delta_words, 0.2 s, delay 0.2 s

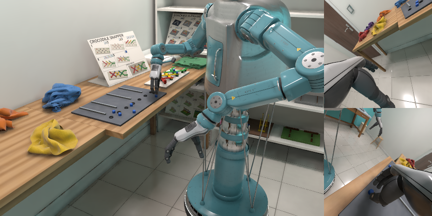R -32 524 1394, 0 100 -1, -27 -1 -96, 22, tips 15 29 124, 24 66 126, 7 65 125. L 77 542 801, 0 100 0, 99 0 14, 96, tips 15 12 123, 21 -106 124, 4 -106 125. Base. Camera 569, 0 41 91, 100 0 0

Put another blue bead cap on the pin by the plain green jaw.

R down 19 tipaway 0 open 1t500500500i500500500m500500500 L right 0
